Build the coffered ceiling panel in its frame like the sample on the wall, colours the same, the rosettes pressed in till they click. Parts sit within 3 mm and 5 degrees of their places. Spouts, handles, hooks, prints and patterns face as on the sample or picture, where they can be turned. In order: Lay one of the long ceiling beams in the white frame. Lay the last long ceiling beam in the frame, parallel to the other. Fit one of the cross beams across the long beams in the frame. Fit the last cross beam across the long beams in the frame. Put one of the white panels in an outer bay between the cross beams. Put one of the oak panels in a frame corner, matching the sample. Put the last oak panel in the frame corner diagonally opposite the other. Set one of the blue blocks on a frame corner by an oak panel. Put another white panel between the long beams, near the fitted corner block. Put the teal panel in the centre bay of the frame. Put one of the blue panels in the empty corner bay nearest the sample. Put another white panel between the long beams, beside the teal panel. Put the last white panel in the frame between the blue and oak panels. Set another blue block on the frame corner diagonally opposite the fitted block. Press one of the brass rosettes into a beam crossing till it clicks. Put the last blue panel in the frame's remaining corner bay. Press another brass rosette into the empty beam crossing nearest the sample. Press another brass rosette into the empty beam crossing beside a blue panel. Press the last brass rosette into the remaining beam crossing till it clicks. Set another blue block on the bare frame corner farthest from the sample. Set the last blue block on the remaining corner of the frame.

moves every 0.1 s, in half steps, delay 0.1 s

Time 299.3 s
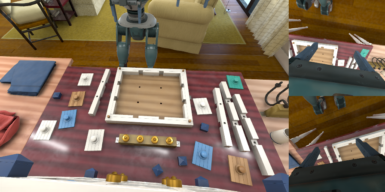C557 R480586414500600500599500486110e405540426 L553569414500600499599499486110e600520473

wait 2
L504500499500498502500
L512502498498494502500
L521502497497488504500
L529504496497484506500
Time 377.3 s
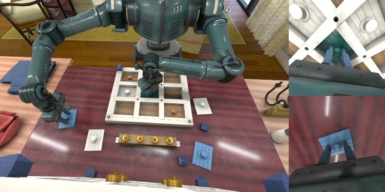C557 R405646310501600500506500400038e395581384 L506643342500600499584500554023e581594338

R500500500500500500462 L500500500500502500510
hold
hold
hold
hold
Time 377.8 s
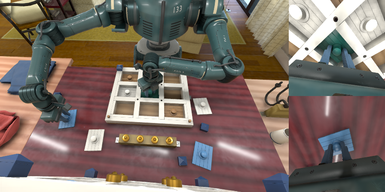C557 R405646310501600500506500400023e395581384 L506643342500600499584500553033e581594338

hold
R500492500 L500494500
R502470500500498500500 L500476500
R514444502500492500500 L506462499
R538426505500478500500 L521462497
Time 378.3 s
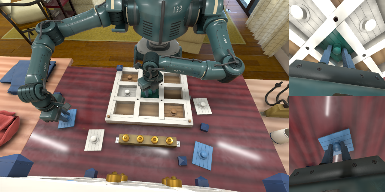C557 R406642310501600500507500400023e395580385 L506639342500600499584500554033e581592338

R565426511500462500500 L544470488500498498505
R589444514500446500500 L575480482
R605468516500438500500e508484485 L598488477e599486515
R613486517500436500500 L610494474
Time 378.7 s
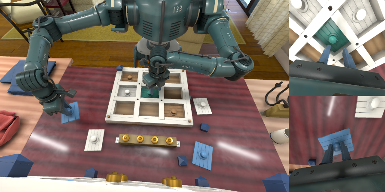C557 R421629312500600500538500407023e396576383 L518634340501600499584500554038e595589339

R615496517500436500500 L613496470
R613500517500434500500 L615500471500500500500
R613500517500436500500 L615500473
R615502517500436500500 L615500473
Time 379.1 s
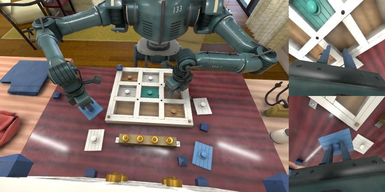C557 R445628316500600499576500436023e401575376 L542633333500600499584500554038e618588349

R613506517500438500500e539496453 L611504472
R609512516500442498500 L606510474
R595518515500452498500 L594516478
R565528511500468500500 L567522485
